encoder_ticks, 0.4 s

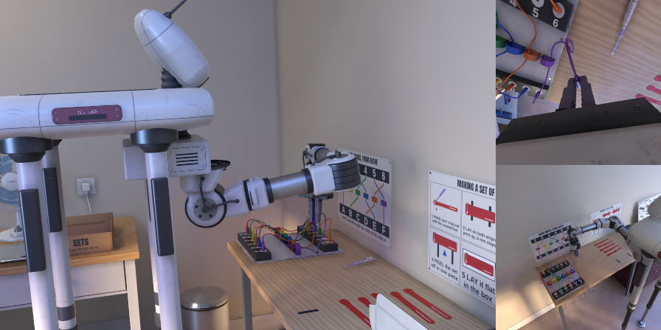R joints 15 99 -89 99 -77 93 47, 649 287 153, -6 -5 -100, 61 -79 0, 10. Torso joints 611. Base. Camera 47 -1252 608, 23 96 -16, 97 -24 -5
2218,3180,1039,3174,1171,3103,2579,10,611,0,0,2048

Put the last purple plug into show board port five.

2144,3213,1024,3115,1006,2970,2730,0,611,0,0,2048
